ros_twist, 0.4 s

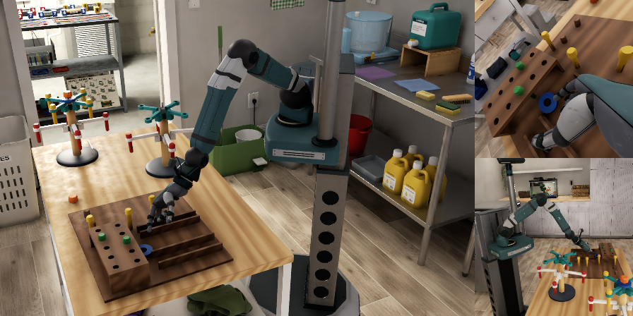R 414 563 92, -8 89 -44, 78 -22 -59, 50, tips 16 3 124, 16 93 125, 6 43 75. Base. Camera -40 1785 978, 15 -88 -46, -98 -17 0

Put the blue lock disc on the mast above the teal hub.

twist: {linear: {x: 0.014, y: 0.023, z: -0.010}, angular: {x: -0.60, y: -0.83, z: 1.01}}
gripper: {position: 0.047}
thumb: {thumb_x: 0.000, thumb_y: 0.001, thumb_z: 0.000}
index: {index_x: -0.001, index_y: -0.005, index_z: 0.000}
middle: {middle_x: -0.002, middle_y: 0.000, middle_z: 0.000}
cmd_vel: {linear: {x: 0.000, y: 0.000}, angular: {z: 0.000}}
